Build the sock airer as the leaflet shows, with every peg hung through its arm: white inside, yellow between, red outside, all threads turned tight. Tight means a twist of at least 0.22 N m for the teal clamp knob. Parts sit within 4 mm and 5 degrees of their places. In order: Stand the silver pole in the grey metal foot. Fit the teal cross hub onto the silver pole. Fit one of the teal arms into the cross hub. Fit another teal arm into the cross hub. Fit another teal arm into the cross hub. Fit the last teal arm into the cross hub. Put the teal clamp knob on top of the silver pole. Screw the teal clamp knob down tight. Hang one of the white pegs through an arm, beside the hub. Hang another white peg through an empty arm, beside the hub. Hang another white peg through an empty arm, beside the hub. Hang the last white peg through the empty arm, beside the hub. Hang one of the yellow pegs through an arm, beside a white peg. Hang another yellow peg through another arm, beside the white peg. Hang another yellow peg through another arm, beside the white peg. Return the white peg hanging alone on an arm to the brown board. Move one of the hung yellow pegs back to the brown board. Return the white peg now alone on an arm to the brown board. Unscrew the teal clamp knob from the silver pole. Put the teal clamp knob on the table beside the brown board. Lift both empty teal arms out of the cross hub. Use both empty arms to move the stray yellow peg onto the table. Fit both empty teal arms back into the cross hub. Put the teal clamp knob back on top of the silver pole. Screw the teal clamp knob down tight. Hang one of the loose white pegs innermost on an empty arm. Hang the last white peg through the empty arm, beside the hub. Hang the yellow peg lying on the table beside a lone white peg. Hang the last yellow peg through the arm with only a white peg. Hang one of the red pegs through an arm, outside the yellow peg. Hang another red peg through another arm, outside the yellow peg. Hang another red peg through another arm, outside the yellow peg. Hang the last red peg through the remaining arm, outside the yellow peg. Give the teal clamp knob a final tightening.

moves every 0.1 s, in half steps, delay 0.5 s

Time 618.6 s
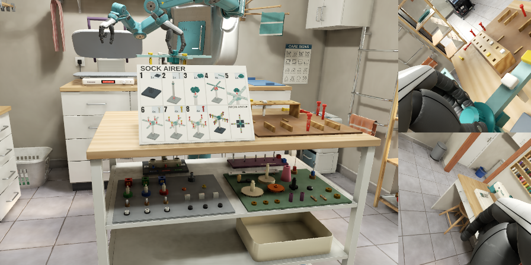C516 R362496713497600496441495420027t515518624i515576625m506544575e396476800 L471506616500600500403500475022t523472624i523434625m505436625e512441618

Lt499502500i500497500m500498500
Lt497505500i500495500m500495500
Lt494505500i501497500m501494500
Lt494503500i501498500m502496500
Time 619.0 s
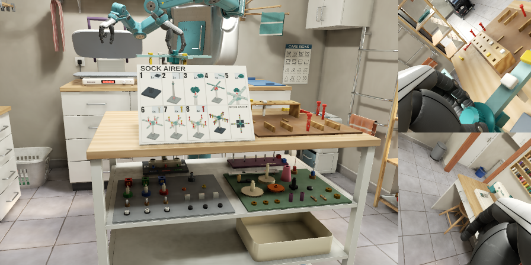C516 R362496713497600496441495420027t515518624i515576625m506544575e396476800 L471506616500600500403500475025t524473624i523433625m504435625e512441618

Lt495501500
Lt497500500
Lt498500500
hold
Lt499500500
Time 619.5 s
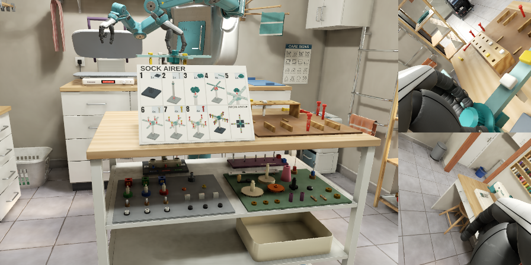C516 R362496713497600496441495420027t515518624i515576625m506544575e396476800 L471506616500600500403500476034t521478624i523428625m505430625e512441618

hold
Lt499501500i500499500m500499500
L500496500t500504500i500496500m500496500
L500492500
L500486500t500503500
L500480500
L500480500500490500500
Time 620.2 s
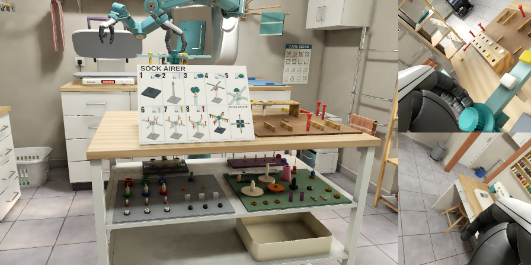C516 R362496713497600496441495420027t515518624i515576625m506544575e396476800 L471506616500600500403500476036t516479624i524428625m506428625e512441618

L500482500500476500500
L500486500500456500500e508494497
L500486500500436500500
L499486498500420500500
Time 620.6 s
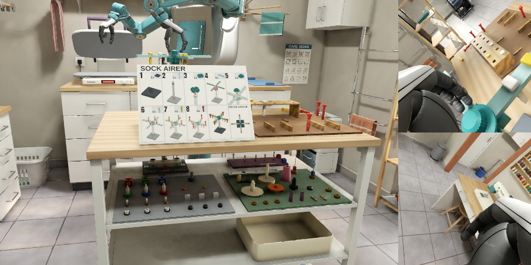C516 R362496713497600496441495420027t515518624i515576625m506544575e396476800 L471504616500600500403500476043t515482624i524424625m506424625e512440618

L502486499500408500500e541502482
L502486499500400500500e555498478
L500484500500396500500e568494476
L500488500500396500500e581494477
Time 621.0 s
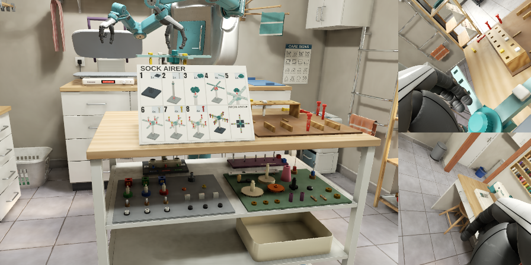C516 R362496713497600496441495420027t515518624i515576625m506544575e396476800 L471500616500600500411500454044t515483624i524424625m506424625e513438617

L500494500501398502500e593492481
L500500500501398502500
L502500499501396502500e598488492
L502500499500396500500
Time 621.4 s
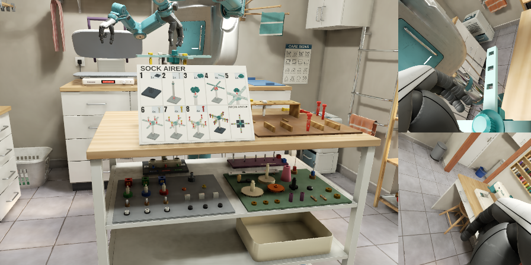C516 R362496713497600496441495420027t515518624i515576625m506544575e396477800 L471497616500600500460500408044t515483624i524424625m506424625e521439614

L501500502498398501500e588468509
L499500503499402503500
L501498502499406503500
L501498502501416502500e532438522
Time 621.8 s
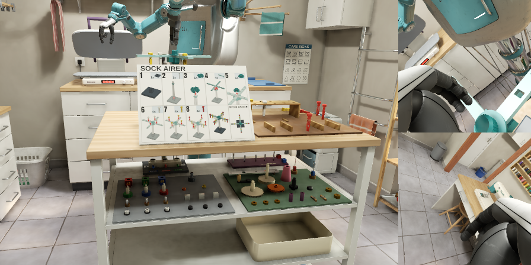C516 R362496713497600496441495420027t515518624i515576625m506544575e396476800 L470496616501600500534500406044t515483624i524424625m506424625e539437610

L499498503501432502500
L498500501500444500500
L498502501500450500500e476432526
L500500500500450500500e478448522
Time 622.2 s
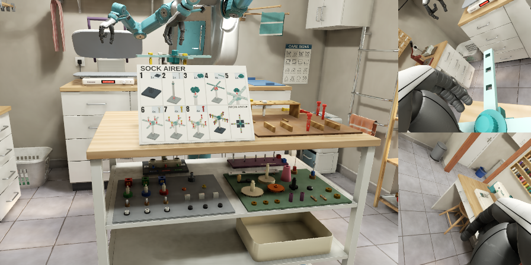C516 R362496713497600496441495420027t515518624i515576625m506544575e396476800 L471496615501600500588499453044t515483624i524424625m506424625e557431611

L501500502500448500500e494484506
L501500502500446500500e508522490
L499500498501444502500e509542482
L498500497501442502500e501546480
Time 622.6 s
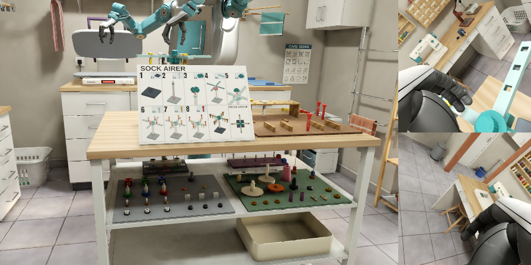C516 R362496713497600496441495420027t515518624i515576625m506544575e396476800 L470496616500600500600500499044t515483624i524424625m506424625e559418616

L499498498498434501500e481538482
L500498500498432501500
L500498500500442500500
L500500500500462500500
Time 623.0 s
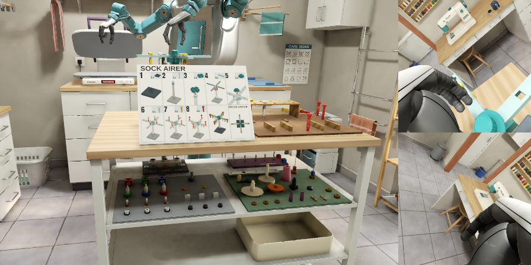C516 R362496713497600496441495420027t515518624i515576625m506544575e396476800 L471497616501600500594499535044t515483624i524424625m506424625e557414618

L500500500500482500500
hold
hold
hold
